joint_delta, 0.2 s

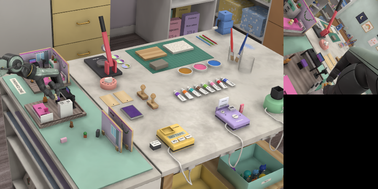R joints -27 -14 103 -13 -39 -4, 491 174 888, 31 -14 -94, 82 53 20, 0, tips 19 43 149, 21 69 150, 8 53 84, -13 49 75. Torso joints 821. Camera 251 -1519 1951, 30 79 -53, 95 -32 5

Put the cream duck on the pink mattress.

R443503490361467686500t500503499i500497499m500500500r500500500
